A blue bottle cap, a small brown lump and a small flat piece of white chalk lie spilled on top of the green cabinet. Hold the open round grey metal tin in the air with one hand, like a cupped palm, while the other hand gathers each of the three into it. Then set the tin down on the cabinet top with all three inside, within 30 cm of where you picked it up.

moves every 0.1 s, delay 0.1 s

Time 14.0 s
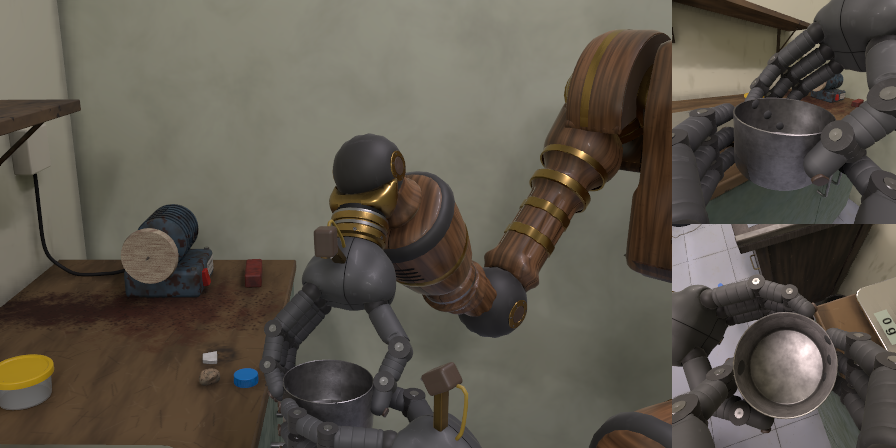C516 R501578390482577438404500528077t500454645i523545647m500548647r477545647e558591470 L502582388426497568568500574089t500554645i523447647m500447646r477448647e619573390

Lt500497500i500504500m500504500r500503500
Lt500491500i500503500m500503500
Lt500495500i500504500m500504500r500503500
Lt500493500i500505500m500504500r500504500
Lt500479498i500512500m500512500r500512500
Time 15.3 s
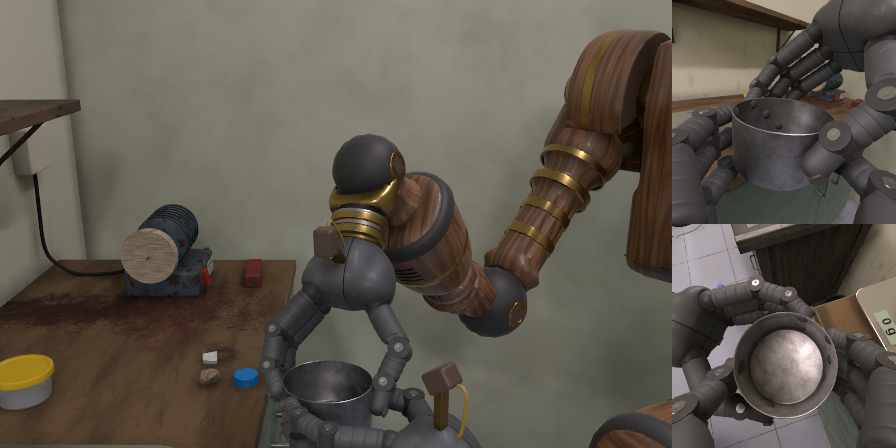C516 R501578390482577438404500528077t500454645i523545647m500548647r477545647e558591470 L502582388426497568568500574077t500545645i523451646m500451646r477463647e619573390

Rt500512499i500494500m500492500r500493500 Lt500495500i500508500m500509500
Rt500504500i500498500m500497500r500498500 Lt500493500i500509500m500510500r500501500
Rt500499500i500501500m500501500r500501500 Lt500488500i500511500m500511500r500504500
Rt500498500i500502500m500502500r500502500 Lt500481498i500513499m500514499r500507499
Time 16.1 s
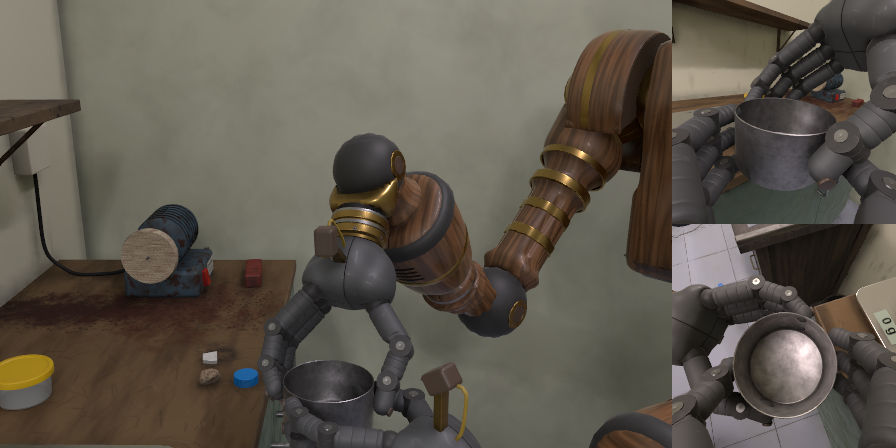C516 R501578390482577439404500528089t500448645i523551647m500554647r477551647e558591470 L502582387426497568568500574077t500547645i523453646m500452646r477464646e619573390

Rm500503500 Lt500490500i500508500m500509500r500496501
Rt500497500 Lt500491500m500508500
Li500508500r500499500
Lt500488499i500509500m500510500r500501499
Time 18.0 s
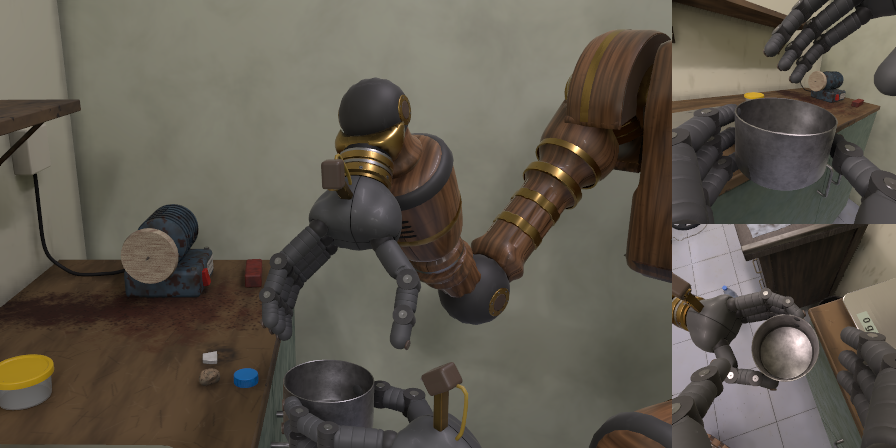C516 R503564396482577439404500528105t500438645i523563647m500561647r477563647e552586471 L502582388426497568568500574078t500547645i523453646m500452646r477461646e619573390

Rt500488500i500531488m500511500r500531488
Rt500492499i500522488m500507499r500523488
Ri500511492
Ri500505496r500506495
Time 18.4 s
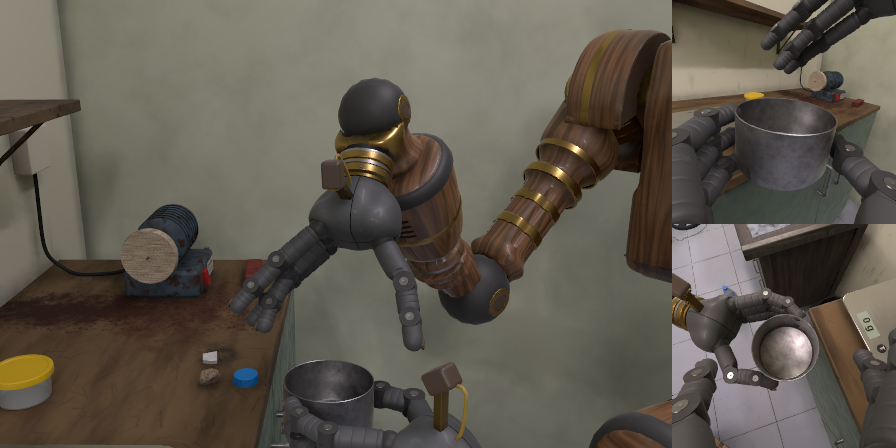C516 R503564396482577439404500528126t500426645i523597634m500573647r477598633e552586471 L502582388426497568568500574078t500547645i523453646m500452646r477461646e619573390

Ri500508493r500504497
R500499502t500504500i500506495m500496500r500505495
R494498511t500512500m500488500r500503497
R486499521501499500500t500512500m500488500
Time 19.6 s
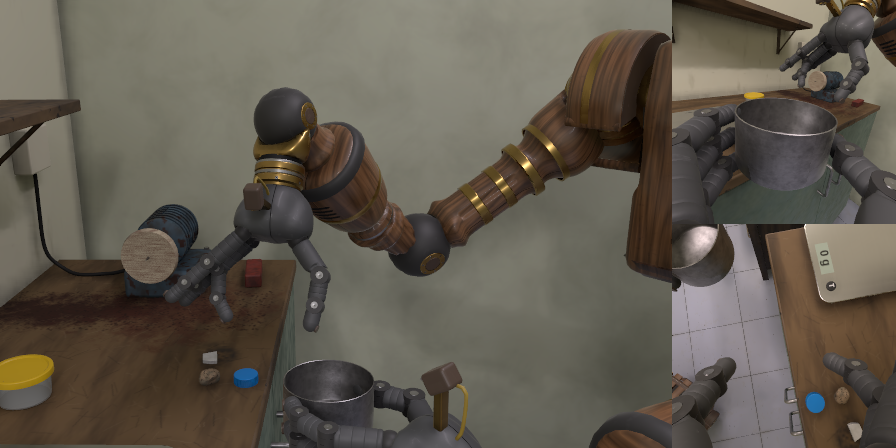C516 R479578433492590457401497512074t500447645i523603629m500539641r477602629e534577504 L502582388426497568568500574078t500547645i523453646m500452646r477461646e619573390

R470523544512493500500t500509496m500489492
R471525543513493500500t500510492m500491497
R473528540514492500500t500509490m500497499
R475529536515491500500t500512487m500497499
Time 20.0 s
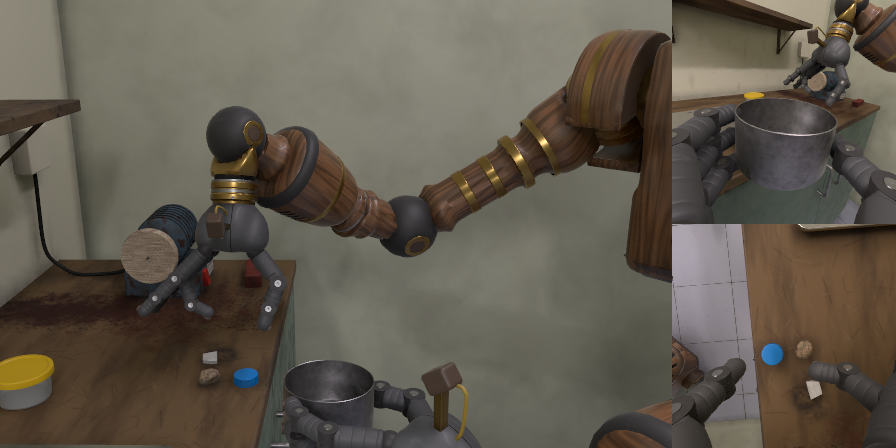C516 R466589453497596474400497500049t500459640i523603629m500526631r477602629e531573509 L502582388426497568568500574078t500547645i523453646m500452646r477461646e619573390

R481524527513493500500t500511491m500498500
R489517517509495500500t500508495
R495508508505497501500t500506498
R499502502t500496503m500495498r500500501
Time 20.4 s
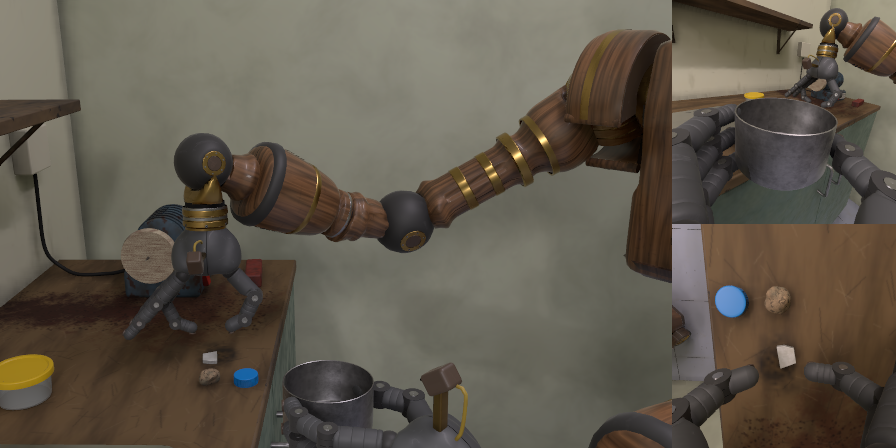C516 R459599464500599489401499490035t500471628i523603629m500524631r477602629e530571506 L502582387426497568568500574078t500547645i523453646m500452646r477461646e619573390

Rt500503501m500499500
Rt500503500m500501500
hold
Rr500501499
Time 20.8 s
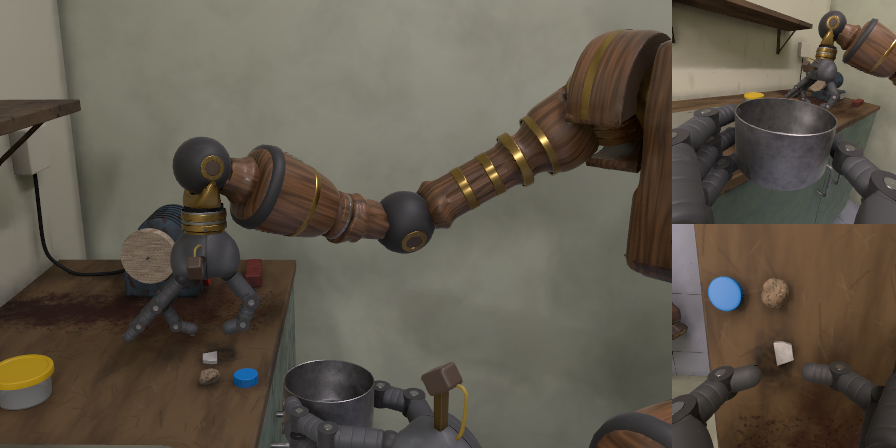C516 R459599464499600490401498489032t500473630i523603629m500523630r477601630e530572506 L502582388426497568568500574078t500547645i523453646m500452646r477461646e619573390

R500502500502499500500r500502498
R499507500506496499500
R499514499508495499500
R500520499506497500500
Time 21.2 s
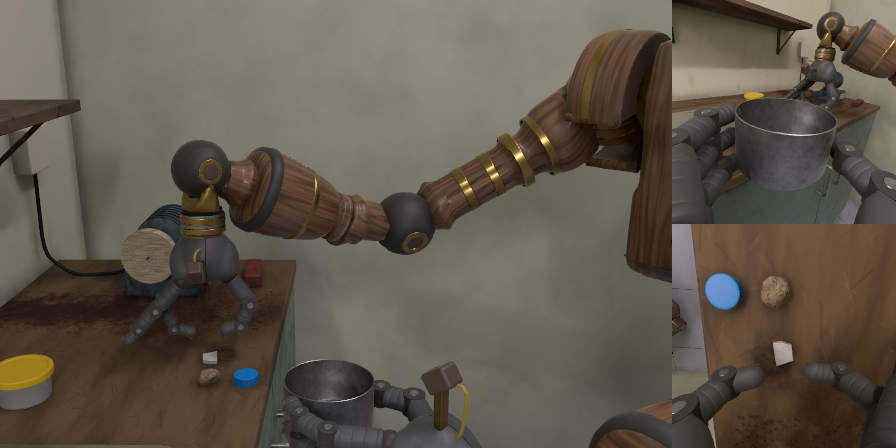C516 R458601464500600496401500486032t500474629i523603629m500524630r477601631e531572502 L502582388426497568568500574078t500547645i523453646m500452646r477461646e619573390

R500520500
R500514501501499501500
R500507500
R501503500500500500500
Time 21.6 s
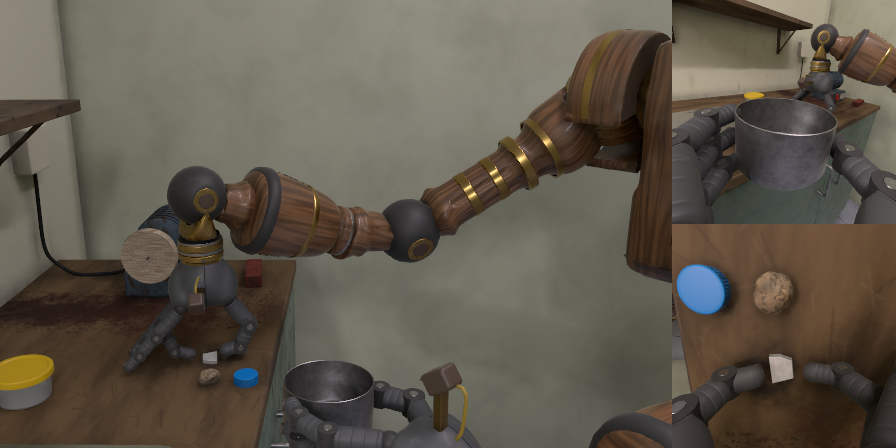C516 R458609464500600500401500483032t500474629i523603629m500524630r477601631e532574501 L502582388426497568568500574078t500547645i523453646m500452646r477461646e619573390

Rr500502498
hold
hold
Rt500505500m500495500
hold
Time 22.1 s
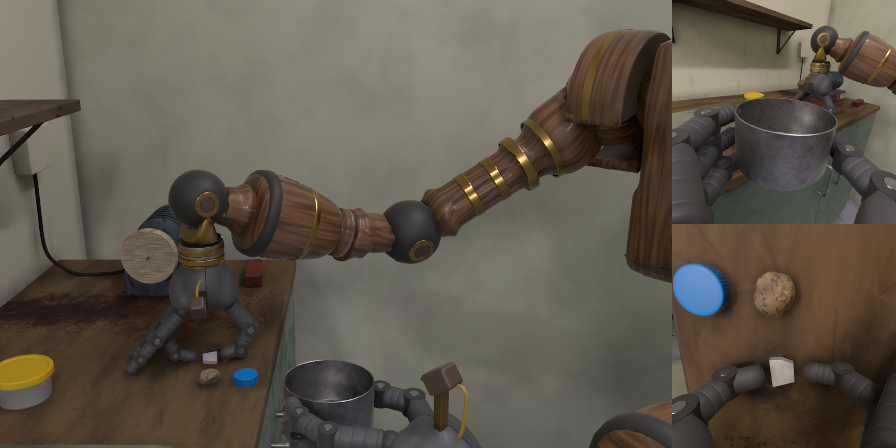C516 R458609464500600500401500483031t500475629i523603629m500524630r477601631e532574501 L502582388426497568568500574078t500547645i523453646m500452646r477461646e619573390

hold
Rt500503500m500495500
hold
Rt500503500m500496500
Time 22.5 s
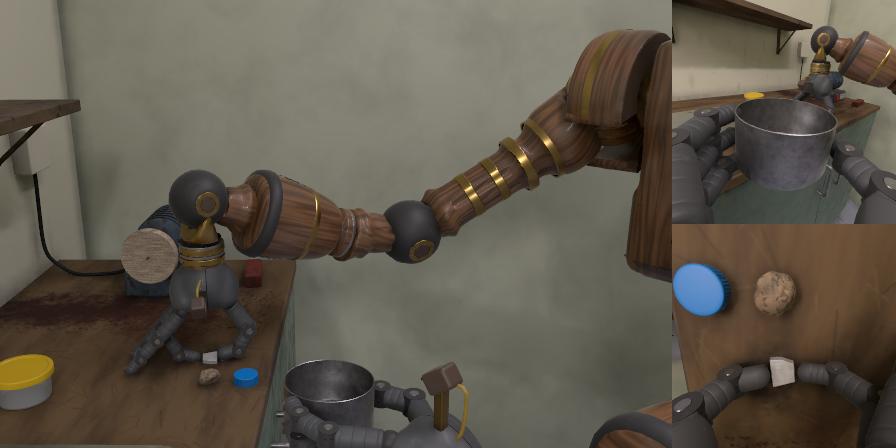C516 R458609464500600500401500483021t500479629i523603629m500517630r477601631e532574501 L502582388426497568568500574078t500547645i523453646m500452646r477461646e619573390

Rt500503500m500496500
Rt500503500m500495500
Rt500500499m500499499
Rt500501499i500498502m500496498r500499501
Ri500494505r500496503
R500500500t500503499i500492506m500495498r500494505
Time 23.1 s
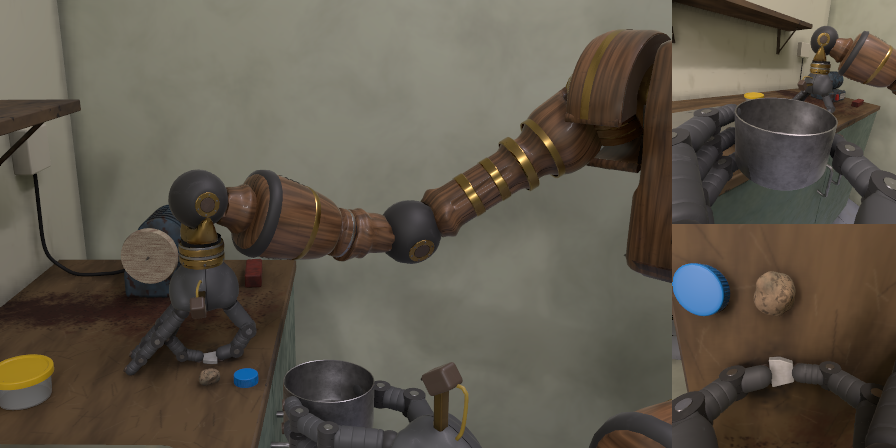C516 R458609464500600500401500483016t500481629i523601631m500514630r477600631e532574501 L502582388426497568568500574078t500547645i523453646m500452646r477461646e619573390

Ri500493506r500493506
Ri500494505
Rt500504499i500494505r500494505
R500498500
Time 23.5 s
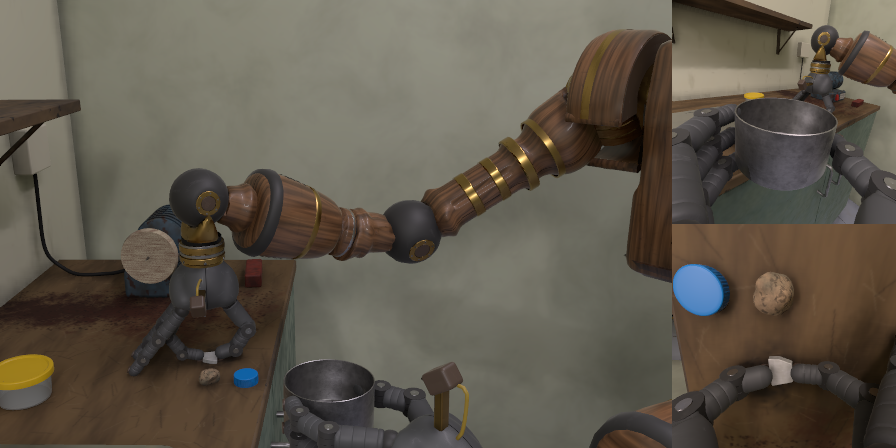C516 R458608464499600500401499483014t500481629i523597634m500513630r477596635e532574501 L502582388426497568568500574078t500547645i523453646m500452646r477461646e619573390

R501494500i500495504r500495504
R502489498498501499500
R505483493495503499500
R510475485491506500500
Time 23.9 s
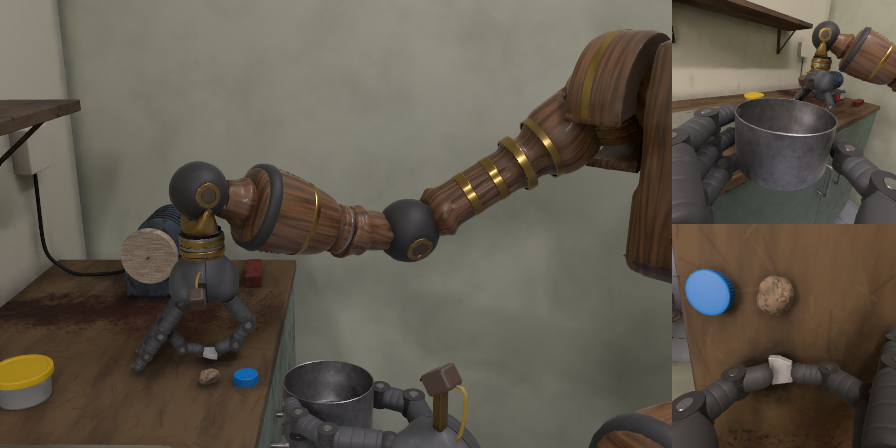C516 R459604462500600496401499486014t500482629i523592638m500513630r477592638e531573502 L502582388426497568568500574078t500547645i523453646m500452646r477461646e619573390

R515468476486510501500
R520466467485511501500
R524468460486510500500
R526471455488508500500
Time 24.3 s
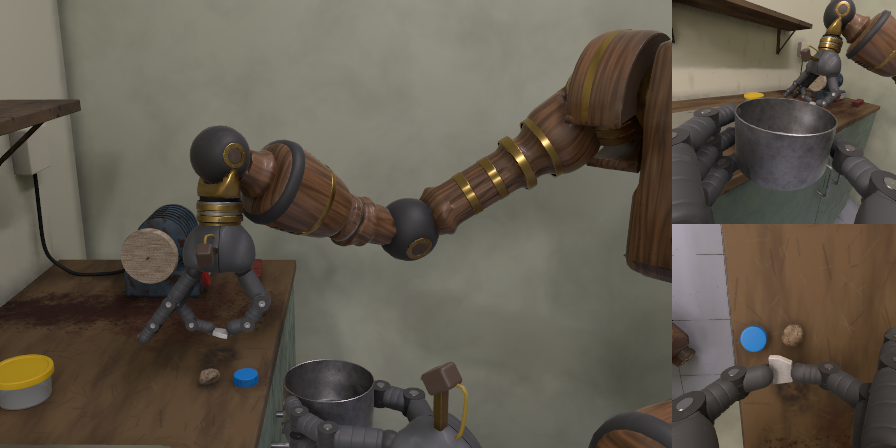C516 R467590448496597476400496501014t500482629i523592638m500513630r477591638e532574503 L502582388426497568568500574078t500547645i523453646m500452646r477461646e619573390

R527473454489507500500
R527474454489507500500
R527474454488507500500
R527474454488507500500
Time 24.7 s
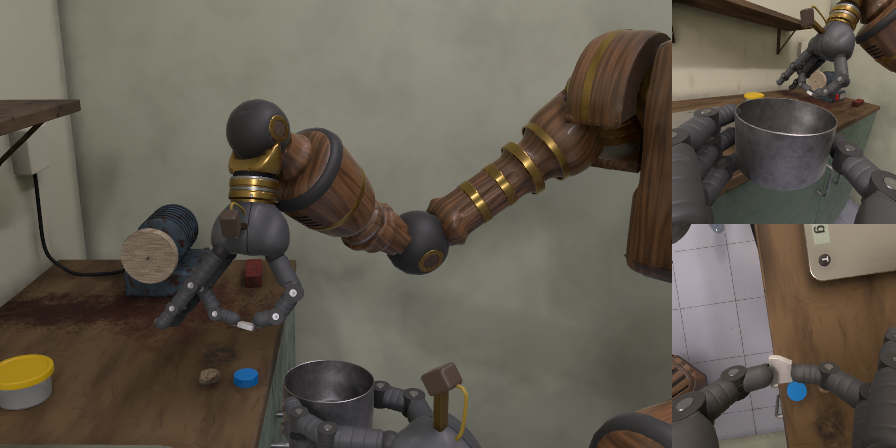C516 R479579427492592461401497513014t500482629i523592638m500513630r477591638e535578493 L502582388426497568568500574078t500547645i523453646m500452646r477461646e619573390

R527474454489508500500
R527474454490508500500
R528475454489507501500
R527482456491505501500
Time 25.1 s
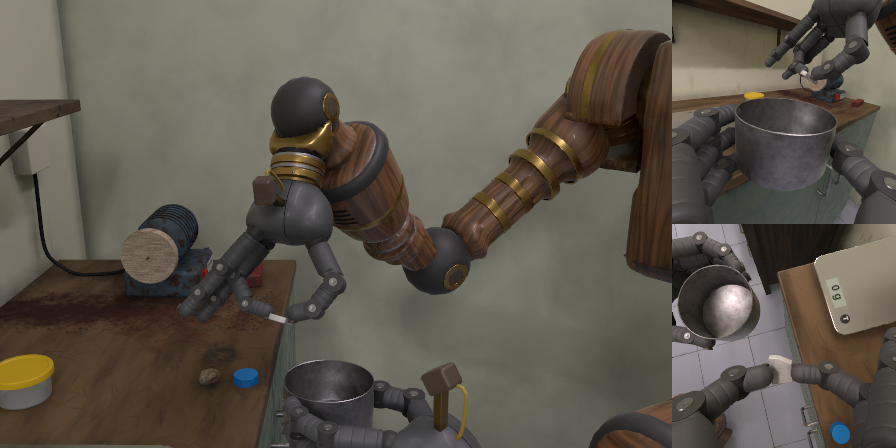C516 R490567406486584448403499525014t500482629i523592638m500513630r477591638e542580478 L502582387426497568568500574078t500547645i523453646m500452646r477461646e619573390

R524494459494504500500
R520505465496502500500
R516514472
R510518482
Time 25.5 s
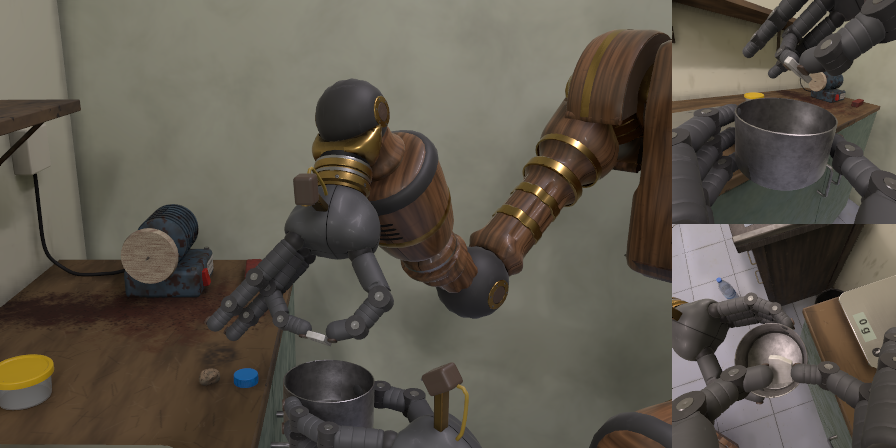C516 R499568390484581443404500528014t500482629i523592638m500513630r477591638e552583465 L502582387426497568568500574078t500547645i523453646m500452646r477461646e619573390

R505519492
R502515499
hold
Rt500502499m500498500
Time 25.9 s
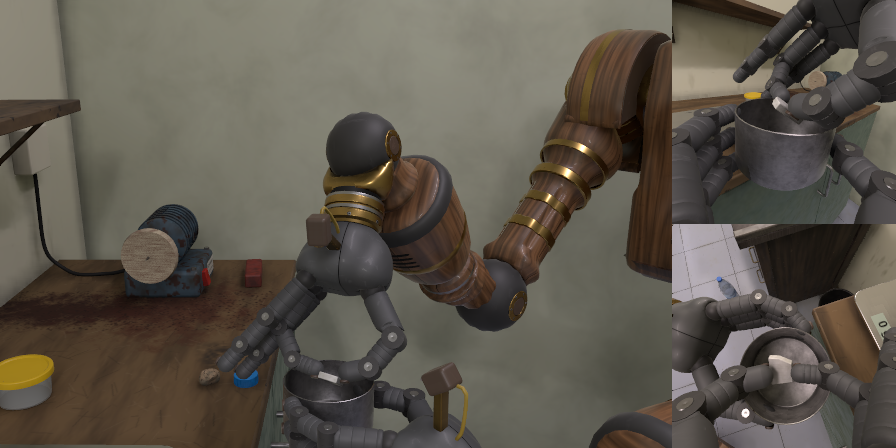C516 R500575388484581443404500528014t500482629i523592638m500513630r477591638e556586464 L502582388426497568568500574078t500547645i523453646m500452646r477461646e619573390

R500499500t500501500m500499500
Rt500498500m500502500
Rt500497500m500503500
Rt500495500m500504500
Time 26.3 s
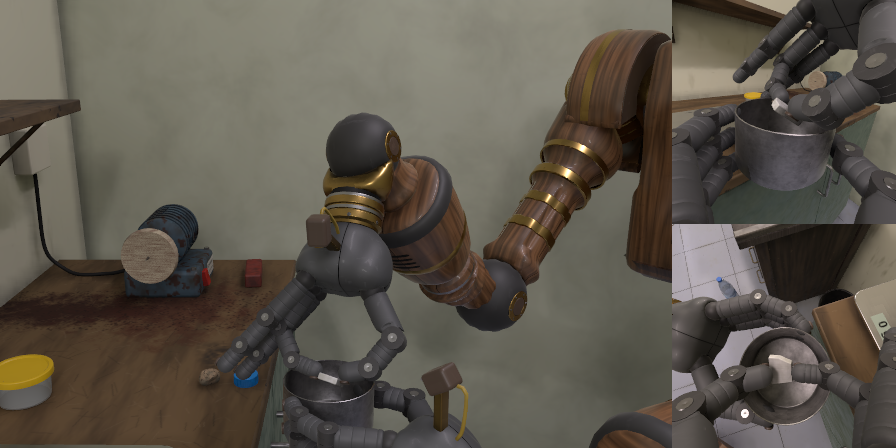C516 R500575388484581443404500528017t500481629i523592638m500515630r477591638e556586464 L502582388426497568568500574078t500547645i523453646m500452646r477461646e619573390

Ri500504497m500506500r500505497
Ri500506496m500505500r500506496
Rr500508493
Ri500506495m500502500r500507494
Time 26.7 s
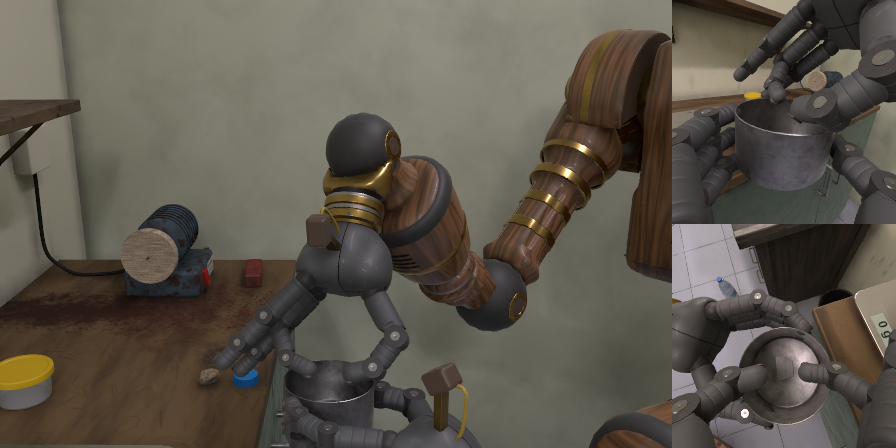C516 R500574388484581443404500528026t500477629i523596635m500520630r477596635e556586464 L502582388426497568568500574078t500547645i523453646m500452646r477461646e619573390

Ri500506495r500506495
Ri500505496r500504497
Ri500503497
hold
Ri500501499
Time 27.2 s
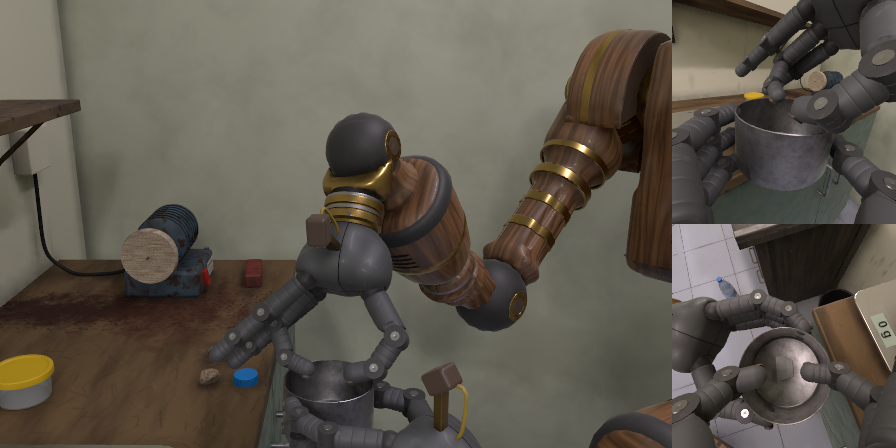C516 R500574388484581443404500528028t500476629i523601630m500521630r477602629e556586464 L502582388426497568568500574078t500547645i523453646m500452646r477461646e619573390

hold
R499493503i500504496
R497482507501501500500i500503497
R492481518502504499500t500493500m500507500
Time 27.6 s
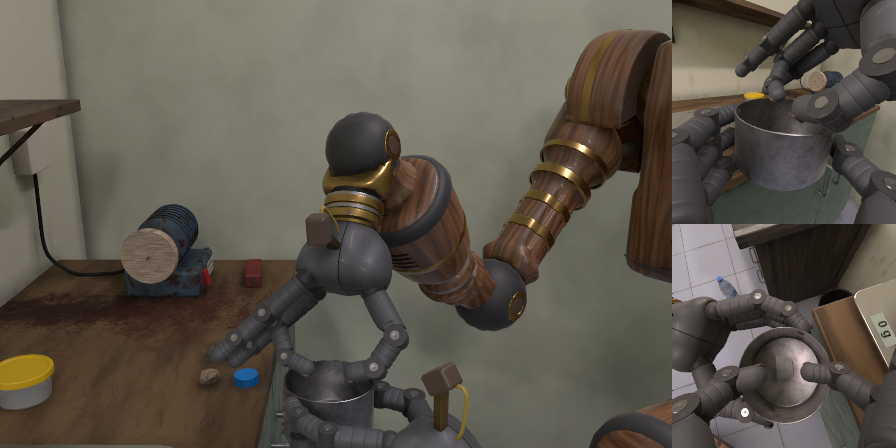C516 R500572389484581443404500528028t500476629i523601631m500521630r477602630e554584464 L502582387426497568568500574078t500547645i523453646m500452646r477461646e619573390

R484491535504510497500i500503497
R478505547506514496500
R476516551508515495500
R476522552508516495500t500499500
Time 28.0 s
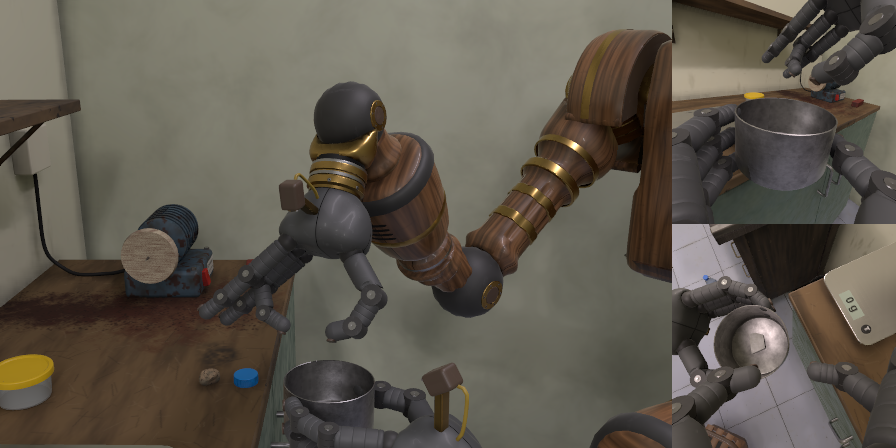C516 R492571405479585452410502543040t500470629i523600631m500528630r477602630e546584476 L502582388426497568568500574078t500547645i523453646m500452646r477461646e619573390

R477522551508517495500
R477523550508517495500
R477525549508517495500
R478527548509518494500
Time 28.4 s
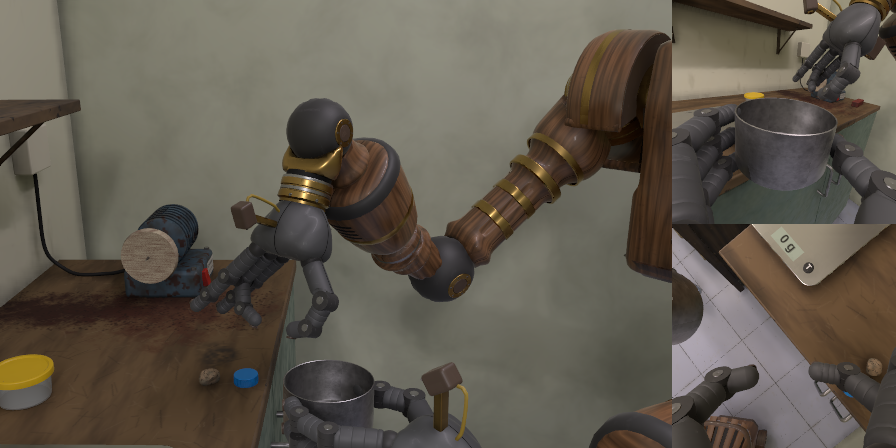C516 R482581428476592468424502565041t500470629i523600631m500528630r477602630e541584494 L502582388426497568568500574078t500547645i523453646m500452646r477461646e619573390

R479530544509519494500
R483528536508517495500
R488522526507514496500
R493514515505509498500
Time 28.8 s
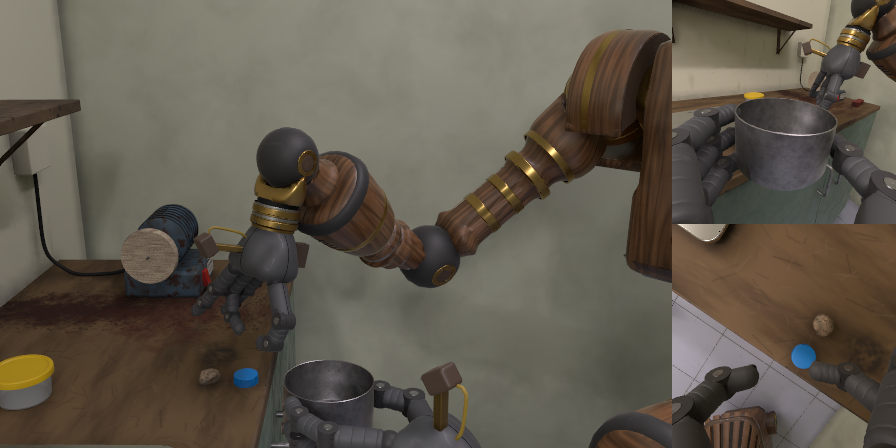C516 R474594446478597486444499583041t500470629i523600631m500528630r477602630e540584503 L502582388426497568568500574078t500547645i523453646m500452646r477461646e619573390

hold
R500500501
hold
hold
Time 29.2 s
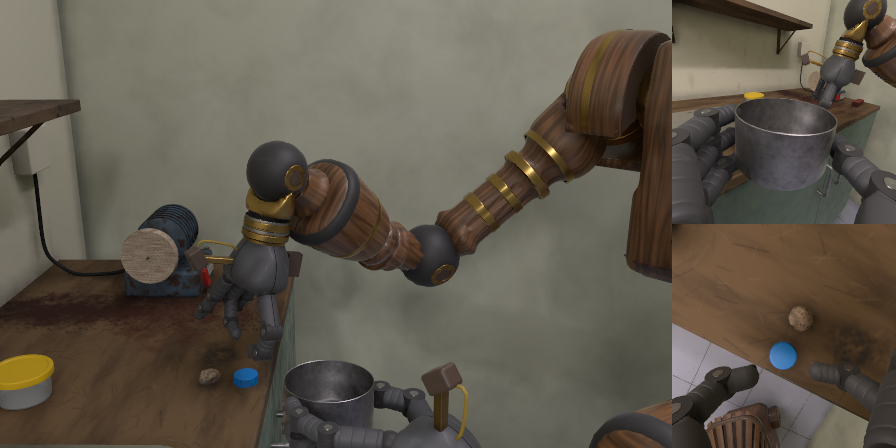C516 R473596449479597490448497585041t500470629i523600631m500528630r477602630e540584503 L502582388426497568568500574078t500547645i523453646m500452646r477461646e619573390

hold
hold
hold
R501499500
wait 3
R500509500501503499500
R500519500502505498500
R501523501502504499500
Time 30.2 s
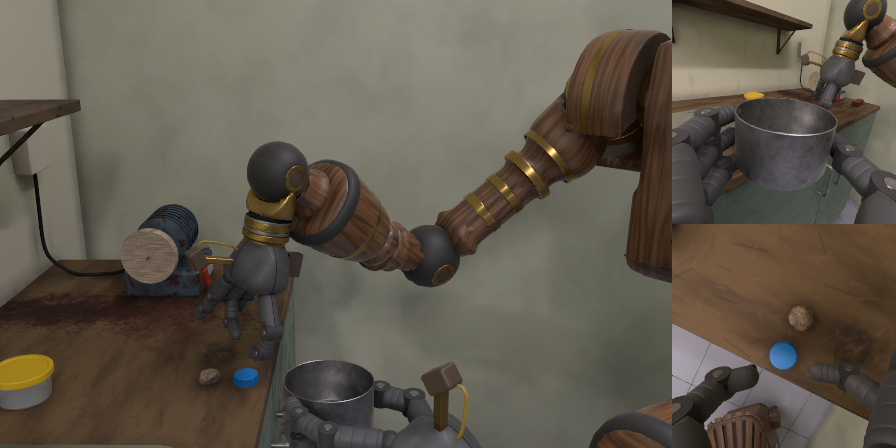C516 R473599449479598492451497587041t500470629i523600631m500528630r477602630e541586502 L502582388426497568568500574078t500547645i523453646m500452646r477461646e619573390

R501521501501502500500
R500516501
R500510500
R500504499
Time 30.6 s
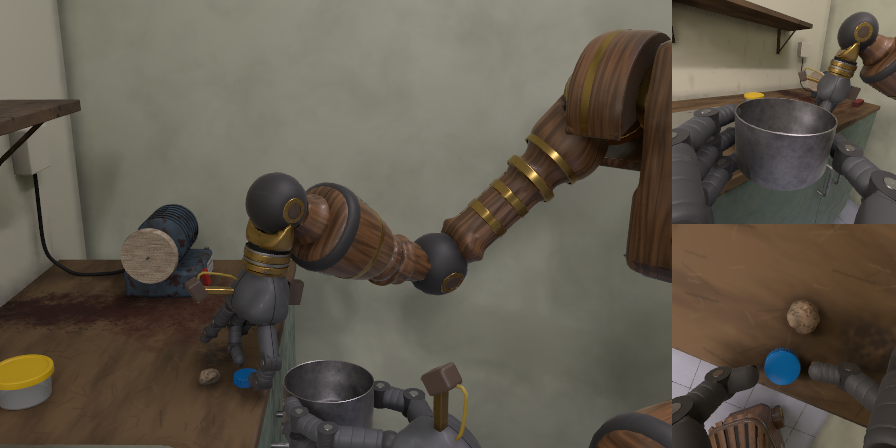C516 R473608449480598494453496588041t500470629i523600631m500528630r477602630e544588502 L502582388426497568568500574078t500547645i523453646m500452646r477461646e619573390

hold
hold
hold
Rt500506500i500502498m500495500
hold
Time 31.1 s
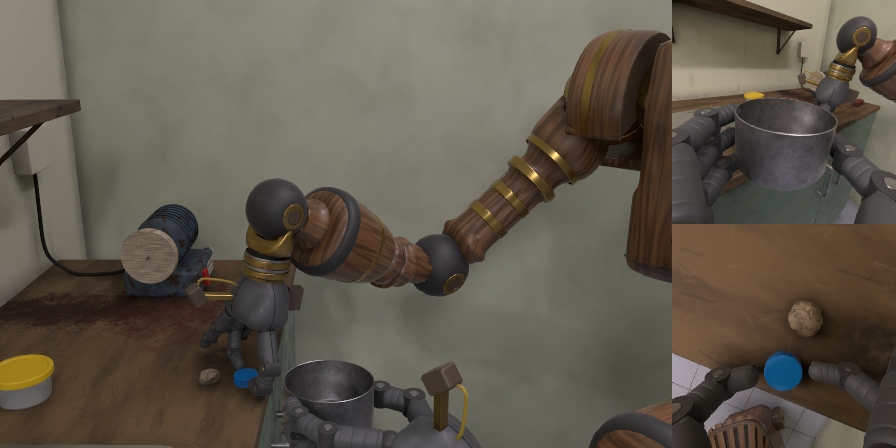C516 R473608449480598494453496588039t500471629i523600631m500527630r477602630e544588502 L502582388426497568568500574078t500547645i523453646m500452646r477461646e619573390

Rm500495500
Rt500503500m500495500
R501500501t500502500m500495500
Rt500498500m500499500
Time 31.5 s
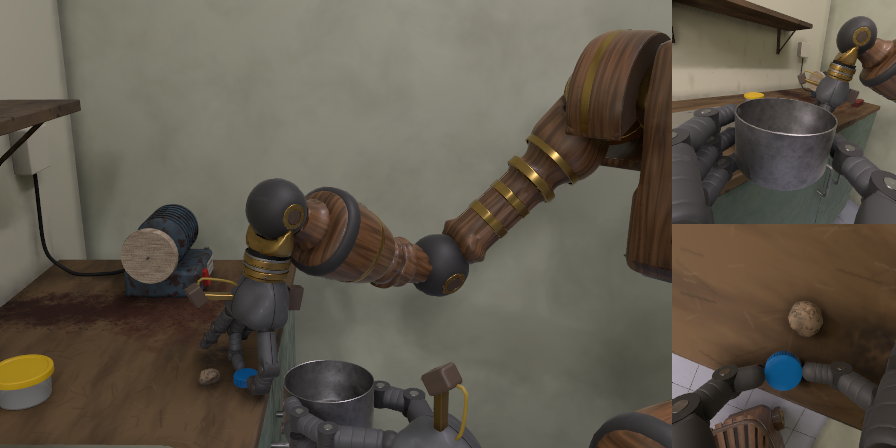C516 R473608449480598494453496588029t500475629i523600632m500522631r477602630e544588502 L502582388426497568568500574078t500547645i523453646m500452646r477461646e619573390

R500500500t500500499i500502498m500497499r500499501
Rt500501498i500498501m500496498r500496504
Ri500496503r500493506
Rt500504499i500496503m500495498r500493506
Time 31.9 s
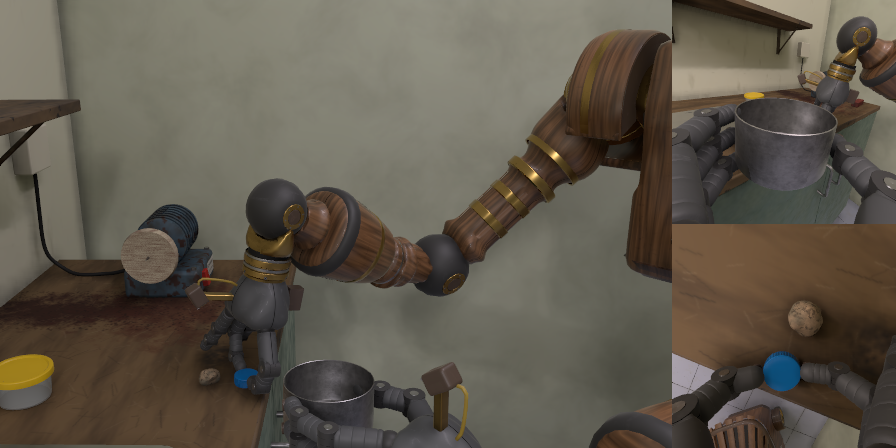C516 R473608449480598494453496588029t500475628i523595636m500521630r477599632e544588502 L502582388426497568568500574078t500547645i523453646m500452646r477461646e619573390

Ri500498501r500494505
Rr500494505
Ri500501499
R500498500r500495504
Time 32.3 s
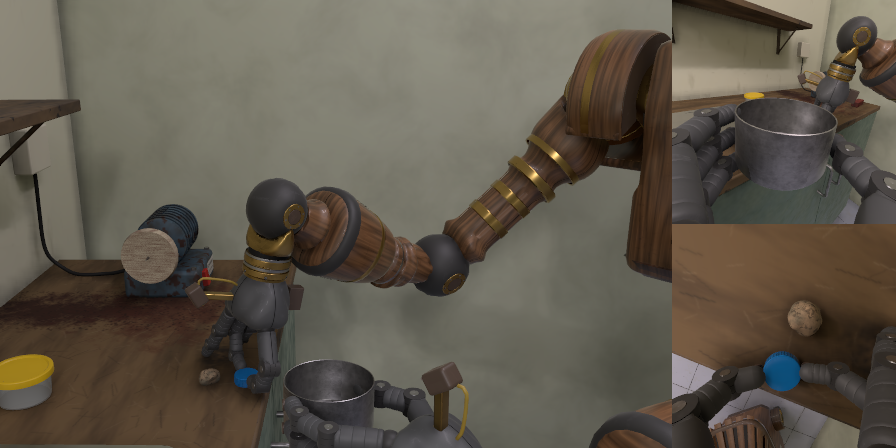C516 R473608449480598494453495588028t500475629i523588640m500520630r477596635e544588502 L502582388426497568568500574078t500547645i523453646m500452646r477461646e619573390

R500493500i500503498
R501487498499499500500
R503482495498496501500
R506474489495491503500
